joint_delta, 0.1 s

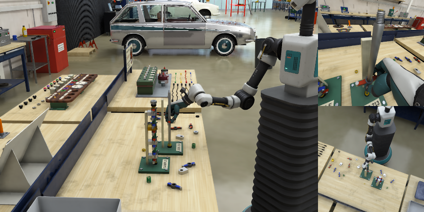R joints 16 13 89 -17 -69 85, 557 -390 918, 48 14 -87, 29 -96 0, 12, tips 16 27 124, 16 61 125, 7 45 63, -11 43 56, -22 41 51. Torso joints 411. Base. Camera 1462 1056 1587, -47 -82 -32, -86 51 -1

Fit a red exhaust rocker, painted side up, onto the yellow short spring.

R483486411467600543488t501512497i501489497m500500500r500500500l500500500 B500500500
